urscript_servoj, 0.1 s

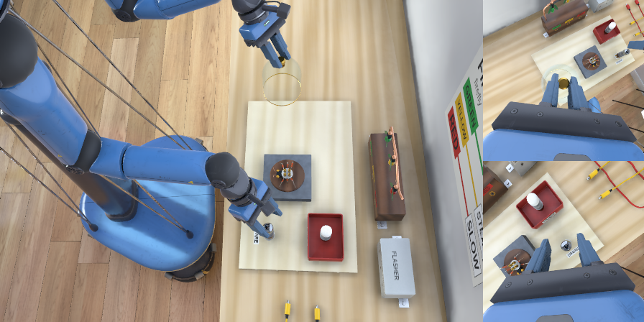R joints 12 -8 104 -10 -70 -158, 467 -339 931, 39 -25 -89, -55 -84 0, 52. L joints -17 7 114 14 -91 157, 522 23 1082, 39 -38 -84, -70 -72 0, 22. Torso joints 832. Camera 494 -711 2097, -7 42 -91, 100 -4 -9
servoj([0.2174, -0.1345, 1.8109, -0.1757, -1.2247, -2.7544]) # right
rq_move(115) # right
servoj([-0.2966, 0.1211, 1.9823, 0.2496, -1.5857, 2.7386]) # left
rq_move(196) # left
set_torso([0.832])

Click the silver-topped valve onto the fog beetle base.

servoj([0.2188, -0.1410, 1.7920, -0.1784, -1.2013, -2.7511]) # right
servoj([-0.2968, 0.1204, 1.9852, 0.2496, -1.5866, 2.7391]) # left
rq_move(255) # left
